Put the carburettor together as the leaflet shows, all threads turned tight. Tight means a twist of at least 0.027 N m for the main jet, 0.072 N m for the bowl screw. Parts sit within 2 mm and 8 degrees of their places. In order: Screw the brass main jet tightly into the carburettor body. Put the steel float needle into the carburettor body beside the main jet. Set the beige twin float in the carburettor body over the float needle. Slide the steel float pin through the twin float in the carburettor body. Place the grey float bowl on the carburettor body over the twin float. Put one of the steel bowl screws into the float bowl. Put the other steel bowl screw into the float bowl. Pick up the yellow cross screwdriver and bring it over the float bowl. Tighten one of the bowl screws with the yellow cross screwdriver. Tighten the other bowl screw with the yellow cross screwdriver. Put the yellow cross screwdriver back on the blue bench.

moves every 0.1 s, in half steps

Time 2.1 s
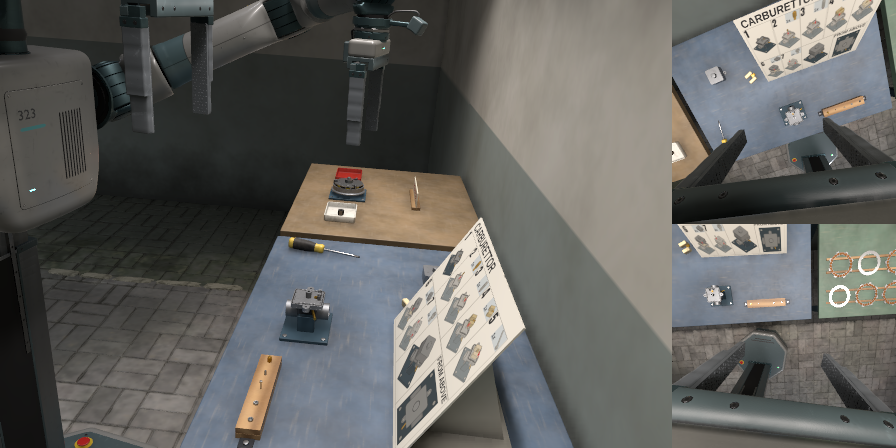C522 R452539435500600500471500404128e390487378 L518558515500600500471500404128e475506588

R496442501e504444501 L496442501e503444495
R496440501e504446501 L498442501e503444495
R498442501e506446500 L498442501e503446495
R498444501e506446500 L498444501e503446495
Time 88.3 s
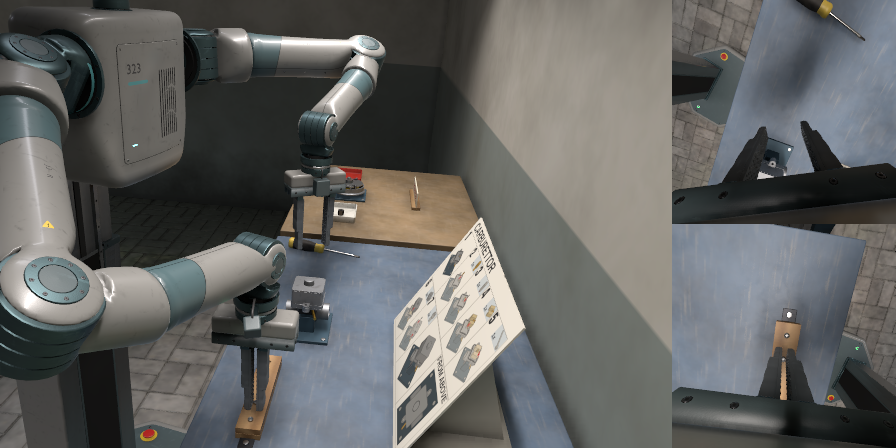C522 R478658442500600500400500509008e433574372 L496632551500600500589500546055e517535628

L496504647500440500500e378504667
L496504647500438500500
L493504646502438499500
L493504646502438499500
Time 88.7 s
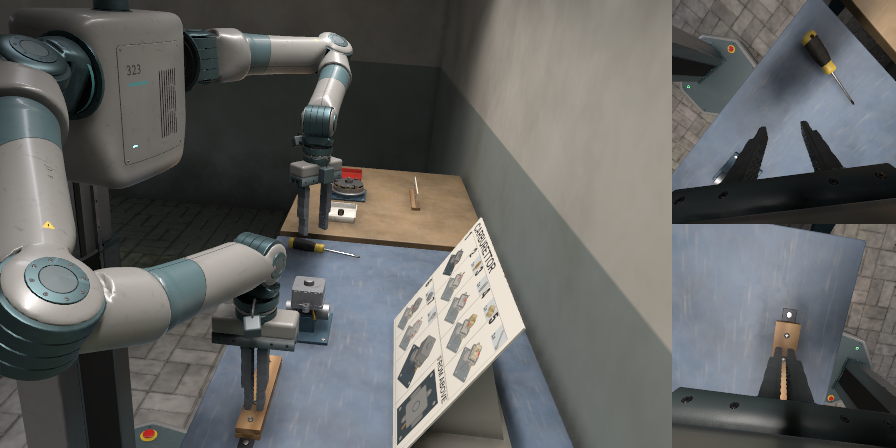C522 R478659442500600500400500509008e433575372 L496633575500600499568501574055e496536655

L493504646502438499500
L495504645502440499500
L495510639502442499500
L494520627501448502500
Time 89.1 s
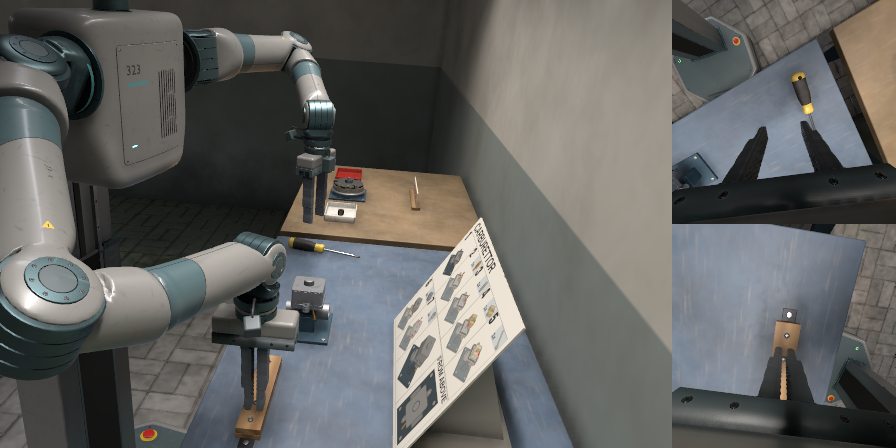C522 R478658442500600500400500509008e433575372 L495634595500600499543500590055e467538674

L493540598501458502500
L497558568502472499500
L498566536502484499500
L499564517
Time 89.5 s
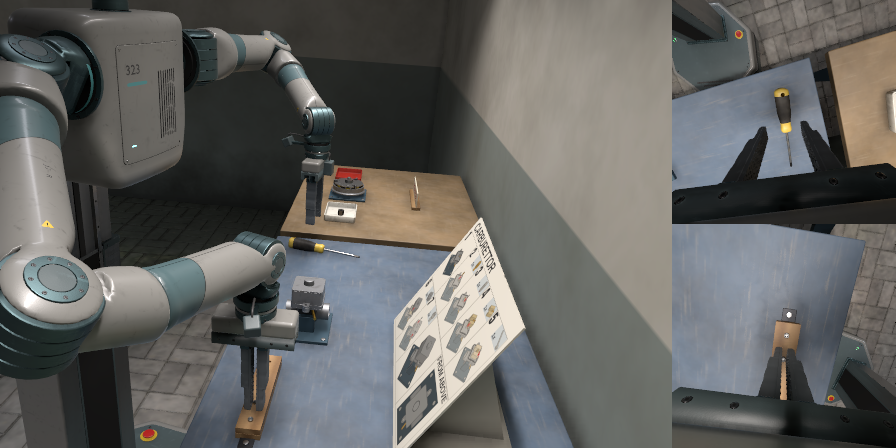C522 R478658442500600500400500509008e433575372 L495642611500600499521501598055e456539678

L497544505
L496524501
hold
R498498501
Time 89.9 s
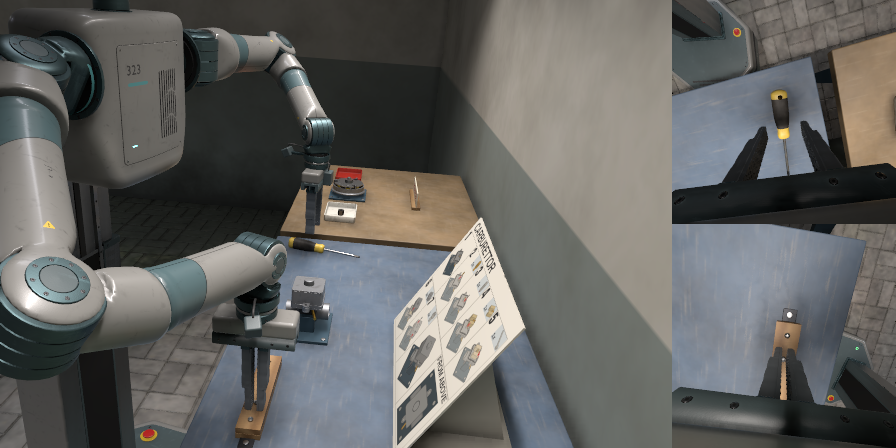C522 R478658442500600500400500509008e433575372 L495648612500600500520500598055e458539677

hold
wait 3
L499498498
L499498496
hold
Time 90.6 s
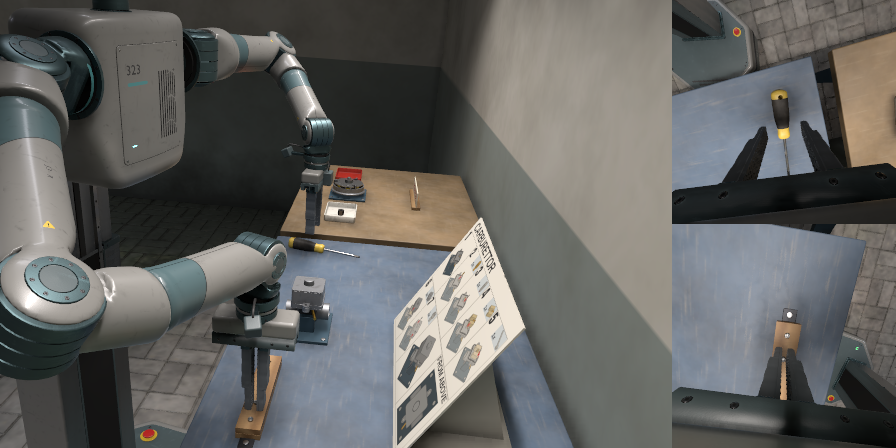C522 R478658442500600500400500509008e433575372 L495648612500600500520500598055e458539677

hold
hold
R498478501
R499456502
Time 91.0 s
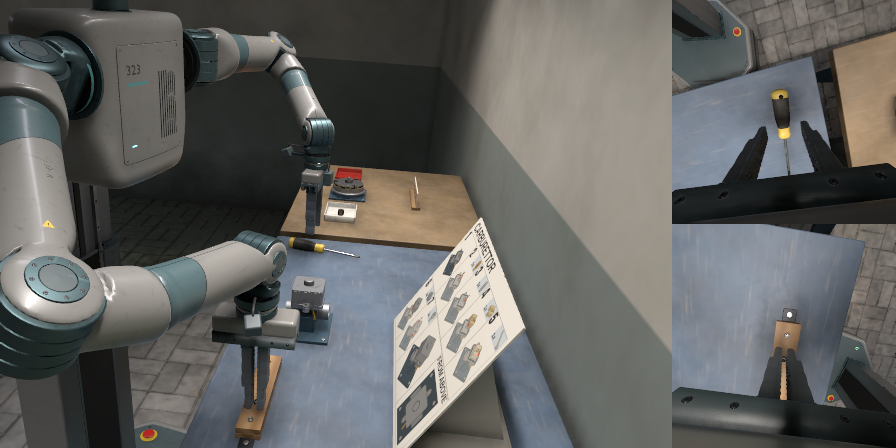C522 R478658442500600500400500509008e433574372 L495648612500600500520500598055e459539677

R501438510
R504434522
R512436549
R521442577
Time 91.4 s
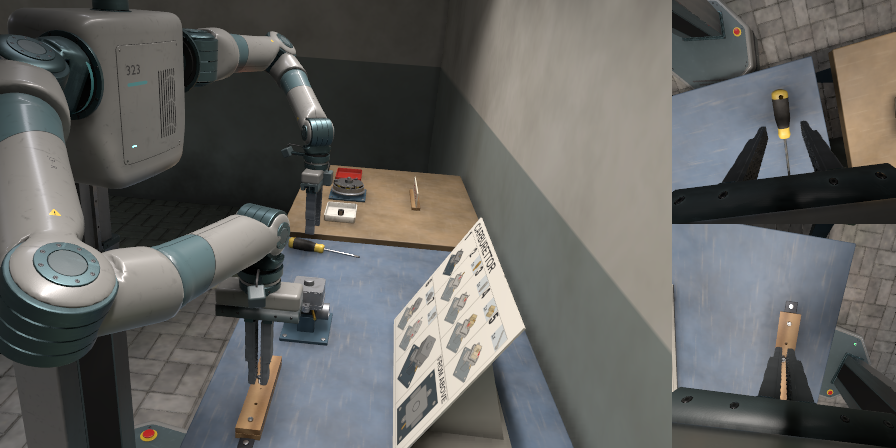C522 R479647447500600500400500509008e437571372 L495648612500600500520500598055e459539677

R528448602
R533452619e614504583
R535452627
R534454630
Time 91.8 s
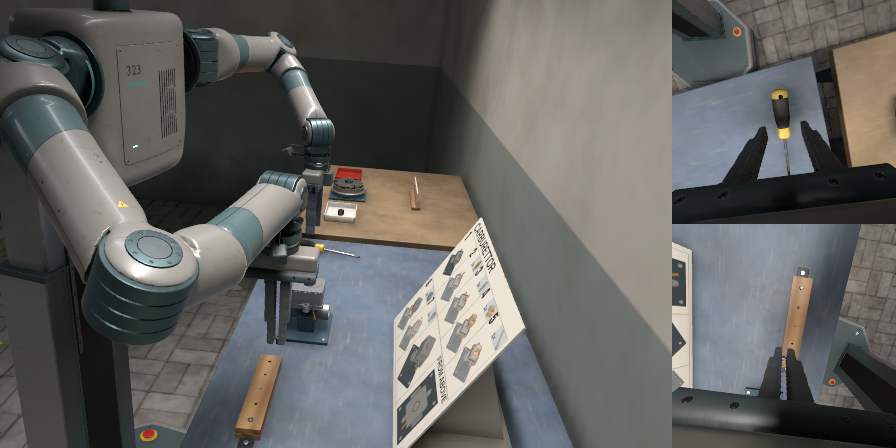C522 R485639466499600500400499509008e454572384 L495648612500600500520500598055e459540677

R534454630
R534454630
R536454629
R535456625
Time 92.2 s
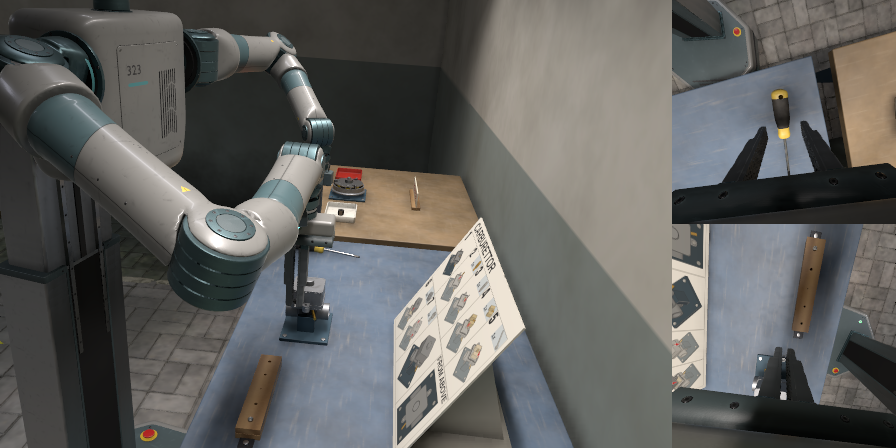C522 R491632487499600500400499509008e471571402 L495648612500600500520500598055e459540677

R528472610
R522492589
R513516557501500498500
R507534529
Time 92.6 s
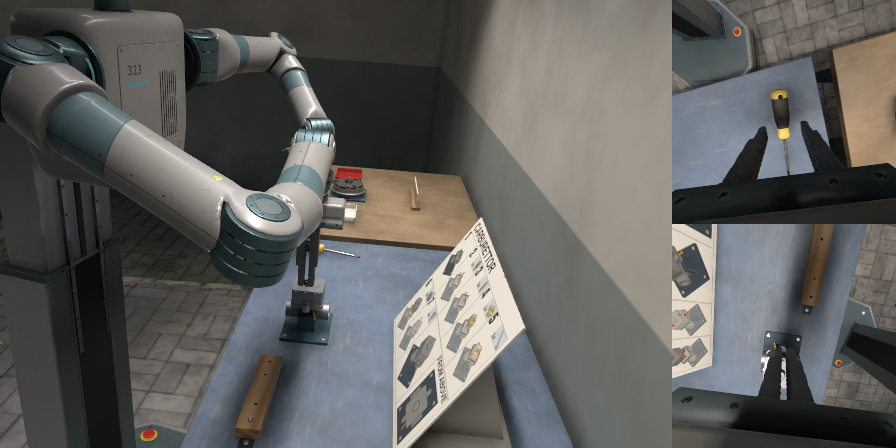C522 R495631501500600500400500509008e480571417 L495648612500600500520500598055e459540677

R501532510
hold
R498506501500500500500
hold
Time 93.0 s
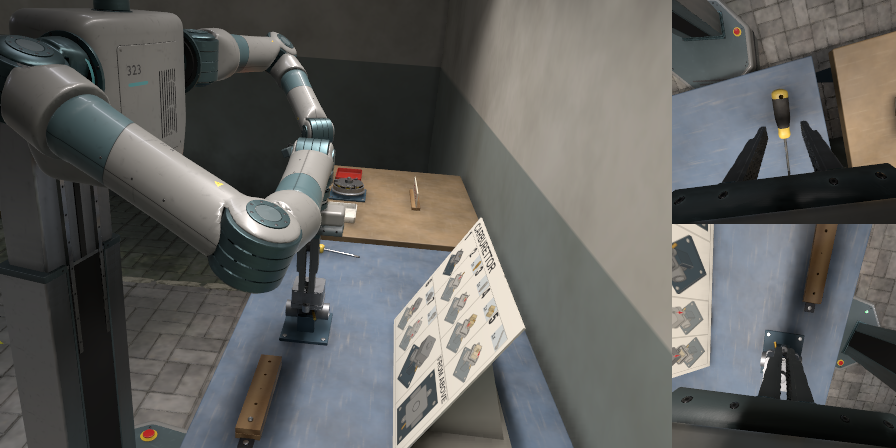C522 R495635501500600500400500509008e479574418 L495648612500600500520500598055e459540677

L498498501
hold
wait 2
R496498495
hold
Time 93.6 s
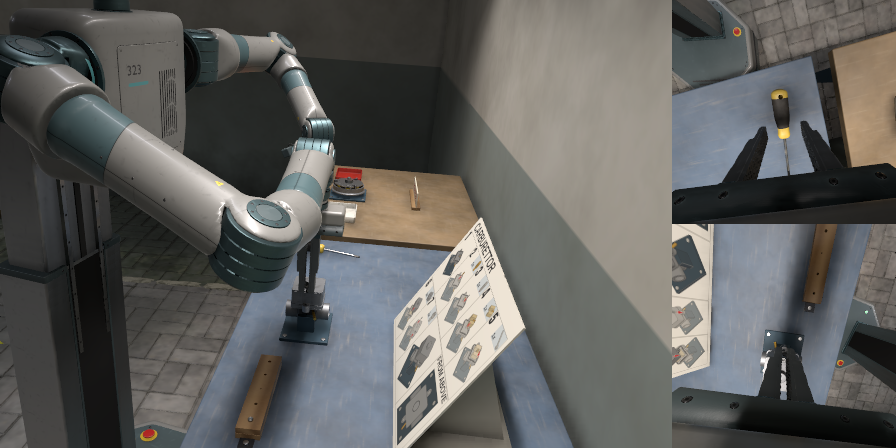C522 R495635501500600500400500509008e479574418 L495648612500600500520500598055e459540677

R496498495
hold
hold
hold
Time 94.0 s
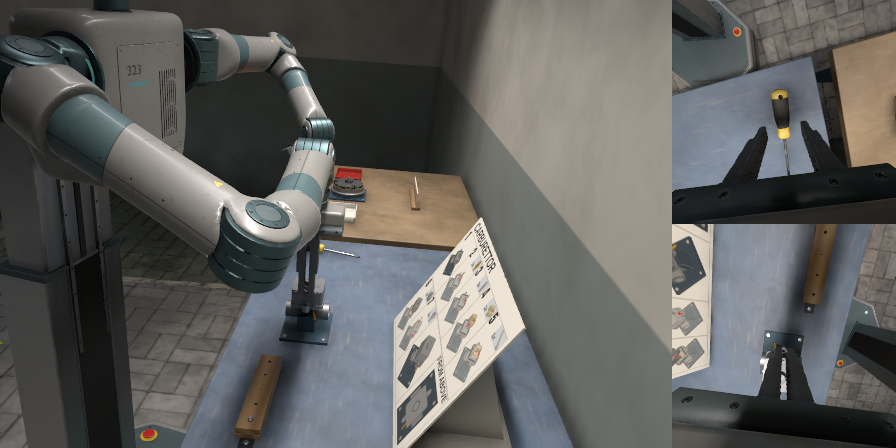C522 R495635501500600500400500509008e479574418 L495648612500600500520500598055e459540677

R498510499
R498520499
R498528499
R498530499
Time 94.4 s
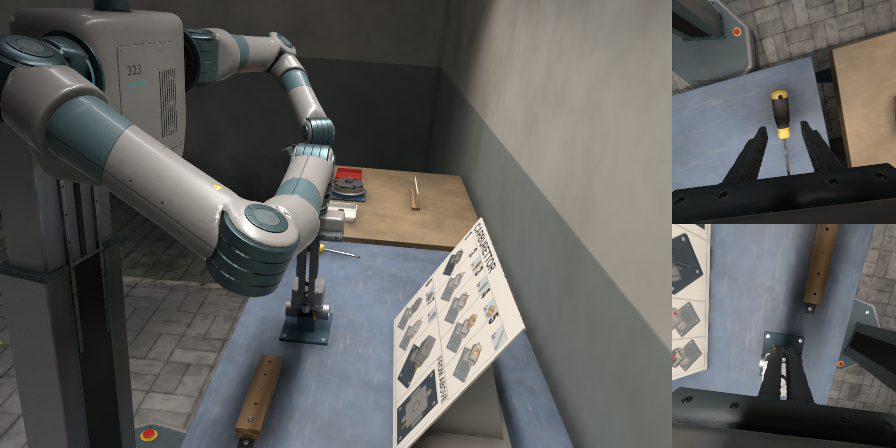C522 R495637501500600500400500509008e479575418 L495648612500600500520500598055e459540677

R496526499
R496522499
R498518499
R498516499
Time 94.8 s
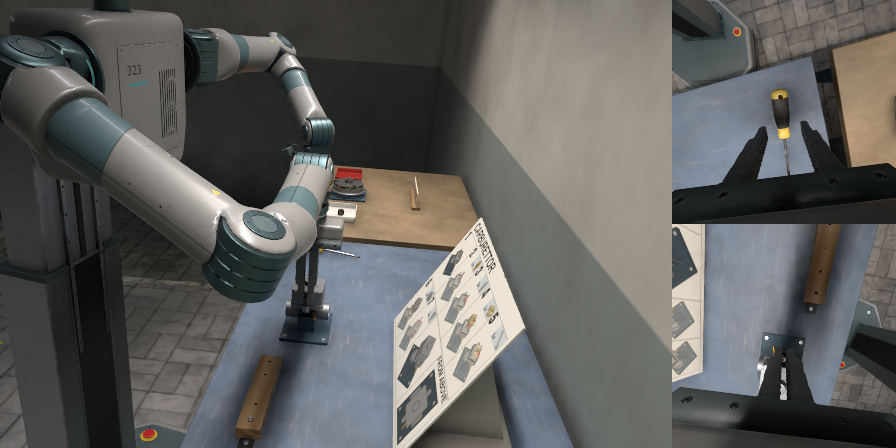C522 R495642501500600500400500509008e478577418 L495648612500600500520500598055e459540677

hold
hold
hold
R496500501500500500510
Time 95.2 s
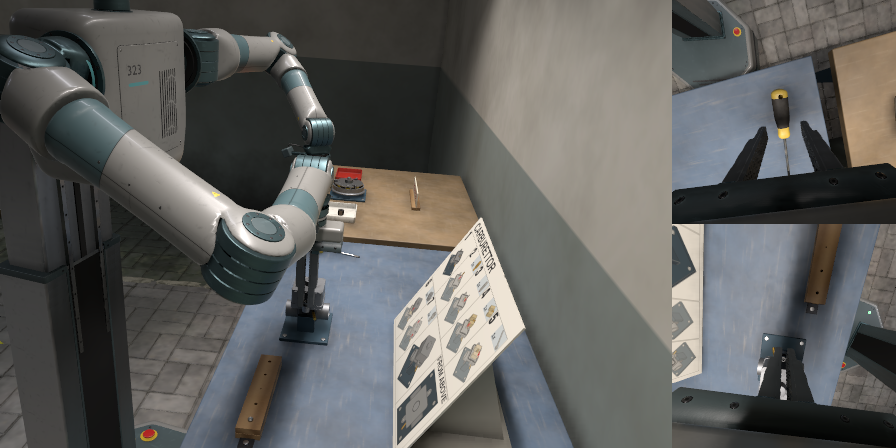C522 R495643501500600500400500509008e477578418 L495648612500600500520500598055e459540677

hold
hold
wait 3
R499494496
R498472494
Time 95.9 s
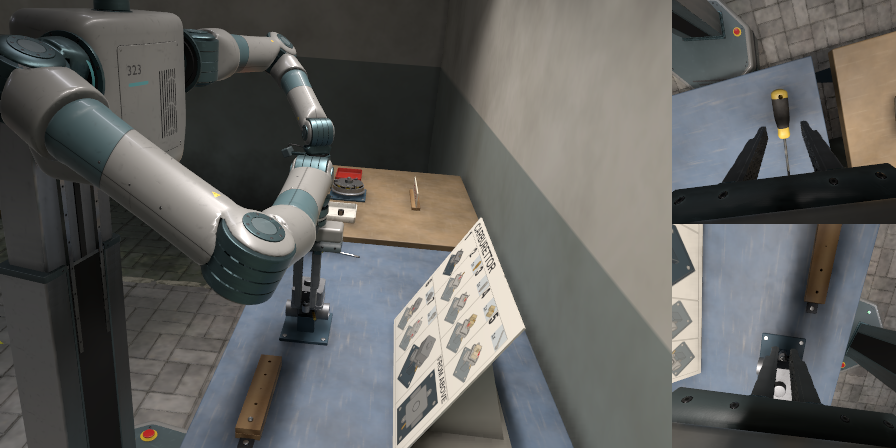C522 R495643501500600500400500509018e477578418 L495648612500600500520500598055e459540677

R494450487
R486446460
R478460427
R469484395
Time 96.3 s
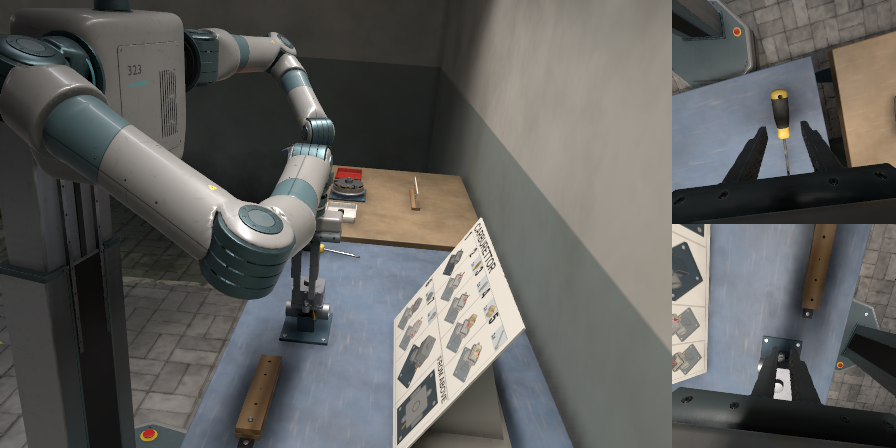C522 R494636496500600500400500509018e476574413 L495648612500600500520500598055e459540677

R463502373500500500503
R459516362
R458520358
R458522358
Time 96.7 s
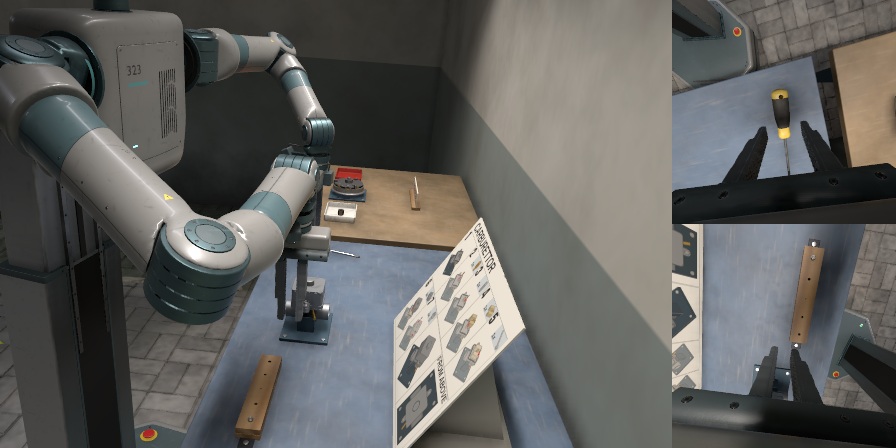C522 R488637475500600500400500509021e464573394 L495648612500600500520500598055e459540677

R458522358
R458524358
R458524358
R460528366
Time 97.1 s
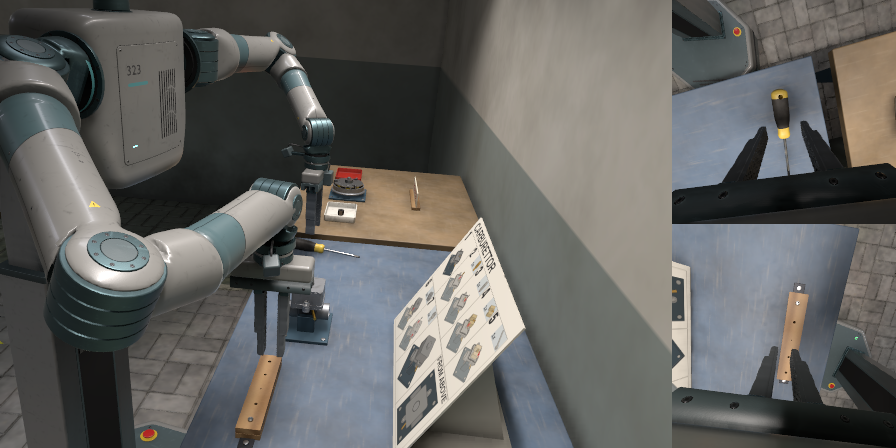C522 R482641453500600500400500509021e445570376 L495648612500600500520500598055e458540677

R464532379e394474431
R474542414
R485546448
R491536478
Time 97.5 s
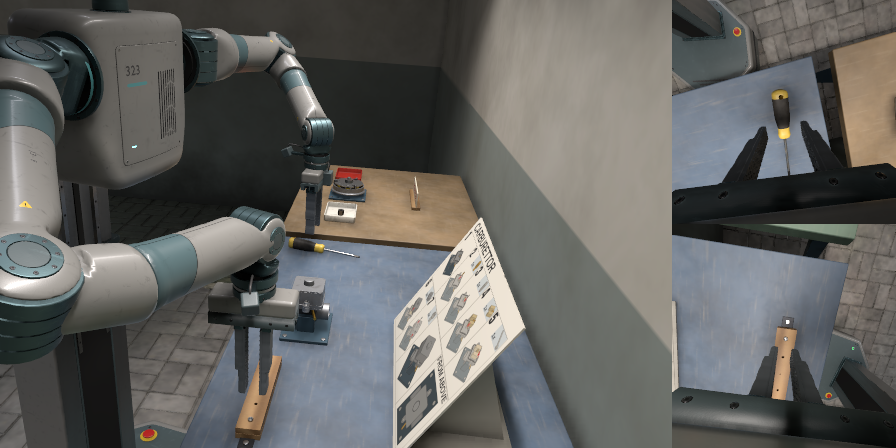C522 R477648437500600500400500509021e430567367 L495648612500600500520500598055e458540677

hold
R498508499
hold
hold
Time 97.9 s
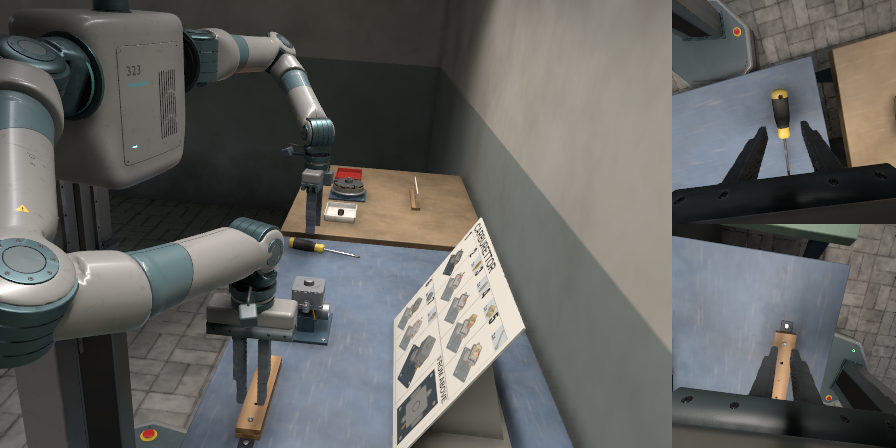C522 R477650436500600500400500509021e429568367 L495648612500600500520500598055e458540677

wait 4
R498500501
hold
hold
R500516500
R500534500500500500495
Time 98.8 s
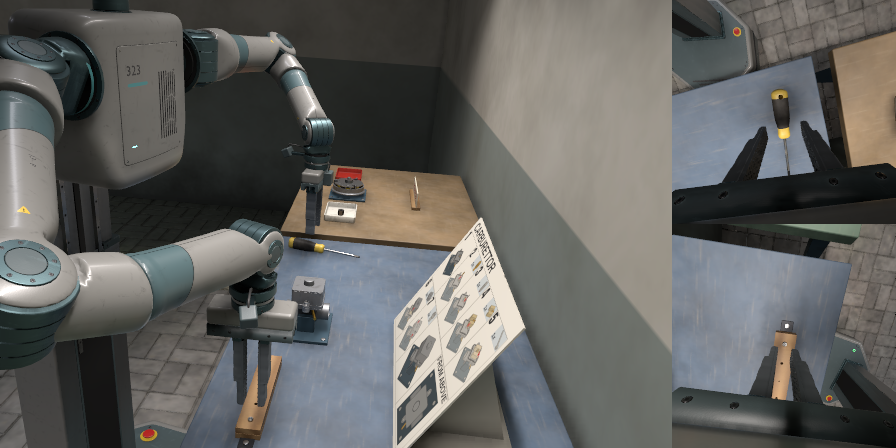C522 R477652436500600500400500509021e429569368 L495648612500600500520500598055e458540677

R498544501
R499542498
R498530499
hold
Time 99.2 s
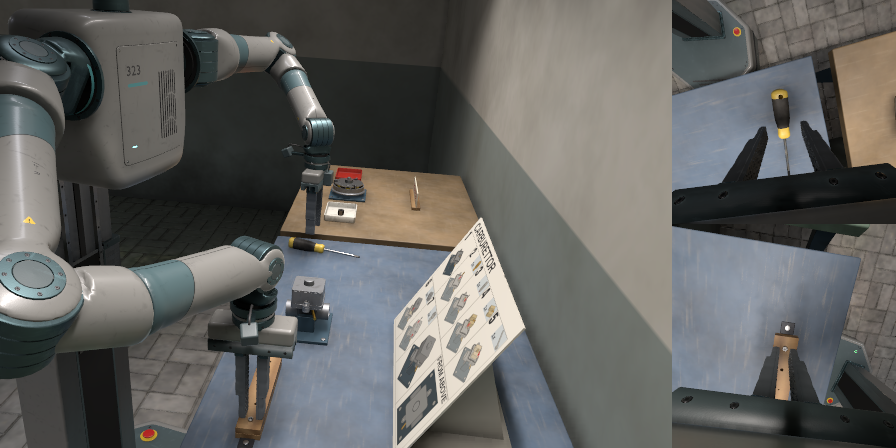C522 R477658436500600500400500509016e429572369 L495648612500600500520500598055e458540677

hold
hold
hold
R498498501500500500484
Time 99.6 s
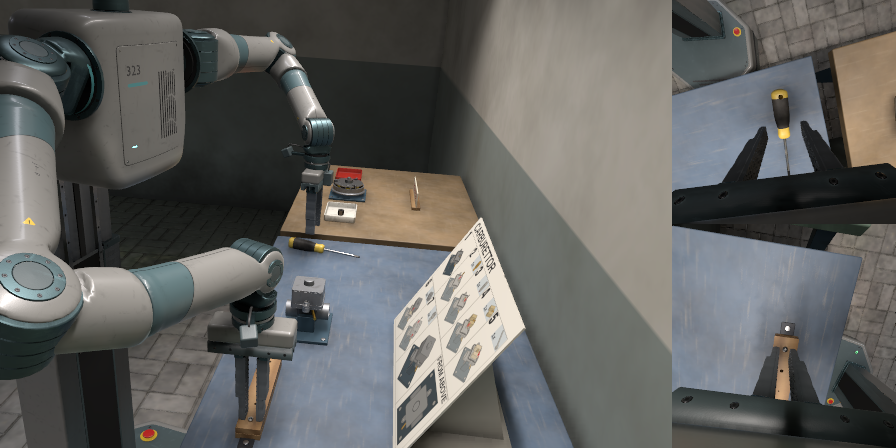C522 R477659436500600500400500509012e429573369 L495648612500600500520500598055e458540677

hold
hold
hold
hold
